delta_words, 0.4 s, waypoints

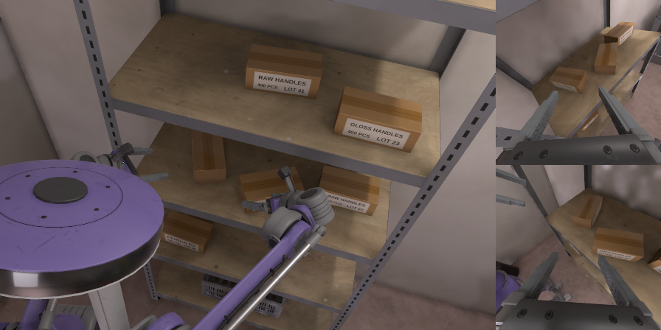R 101 932 657, -43 71 56, 88 18 45, 80. L -196 931 769, 61 55 58, 57 21 -80, 80. Camera 1186, 5 77 64, 100 -7 0

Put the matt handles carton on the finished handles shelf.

R left 5 down 34 away 17 tipnear 10 ccw 12 tipright 20 L right 62 down 33 away 28 tipaway 19 cw 24 tipleft 15 close 19
